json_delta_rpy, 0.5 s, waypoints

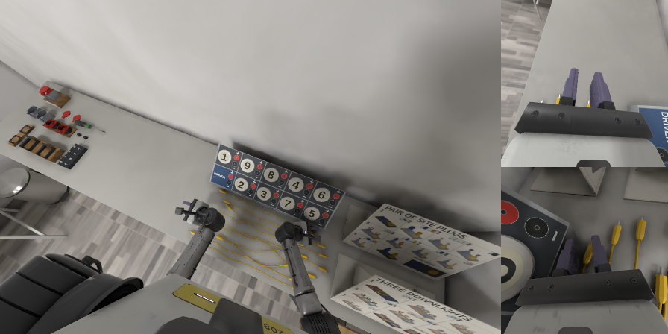R 320 -267 32, 30 -83 -46, -94 -34 0, 25. L 217 323 137, 4 88 -48, 100 -4 0, 23. Base. Head 20 69. Camera 212 19 912, 34 12 -93, 34 -94 0

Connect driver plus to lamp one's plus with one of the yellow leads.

{"right": {"position": {"x": -0.8, "y": 0.9, "z": -13.0}, "rotation": {"roll": 0.2, "pitch": 0.0, "yaw": -0.1}, "grip": 0.00}, "left": {"position": {"x": 0.4, "y": 0.4, "z": 0.0}}, "head": {"pan": 0.2, "tilt": 0.0}}
